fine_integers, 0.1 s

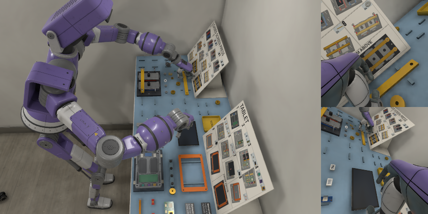R 551 -146 123, 0 0 -100, 51 86 0, 36, tips 15 11 112, 15 82 114, 6 43 74, -10 40 66. L 615 322 30, 4 0 -100, -99 13 -4, 13, tips 17 -27 107, 17 -67 108, 6 -44 74, -10 -40 66. Base. Camera 429 -907 1112, 2 68 -74, 100 -2 0
55076,-14630,12289,8218,30272,-29,3628,1480,1150,11225,1533,8217,11362,598,4339,7428,-1022,3997,6592,61504,32196,2979,-20517,23440,-437,1346,1699,-2674,10659,1741,-6676,10767,632,-4363,7380,-990,-4022,6593,0,0,0

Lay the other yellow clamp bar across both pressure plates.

55049,-14609,12297,8218,30275,-19,3628,1475,1143,11224,1461,8197,11296,600,4340,7437,-1021,4013,6519,61527,32356,2437,-20498,23362,-448,1357,1695,-2667,10592,1742,-6658,10761,632,-4314,7365,-988,-4021,6601,2,3,-1
